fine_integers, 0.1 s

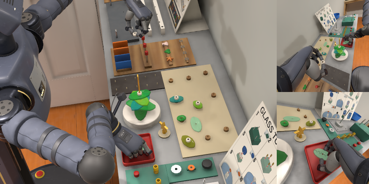R 433 -164 821, 17 19 -97, 74 -67 0, 19, tips 17 23 107, 17 70 108, 6 45 62, -10 42 56, -22 42 51. L 460 179 1056, -23 -25 -94, -74 67 0, 4, tips 18 -33 106, 19 -60 108, 7 -44 67, -10 -41 60, -21 -41 54. Camera 459 -1107 2012, -1 72 -69, 99 -7 -8
43294,-16388,82053,-27538,-12301,-3602,1942,1691,2308,10656,1685,7002,10779,630,4499,6246,-998,4242,5580,-2200,4212,5060,46013,17943,105599,11372,-25758,1957,404,1802,-3252,10610,1857,-5961,10768,679,-4351,6744,-1015,-4088,6036,-2122,-4072,5424

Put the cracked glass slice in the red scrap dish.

43302,-16380,82080,-27536,-12305,-3603,2213,1691,2008,10656,1685,7202,10779,630,4501,6312,-1048,4191,5641,-2165,4213,5047,46009,17948,105595,11346,-25755,1932,171,1779,-3340,10534,1834,-5661,10634,677,-4350,6754,-1034,-4131,5997,-2080,-4087,5365
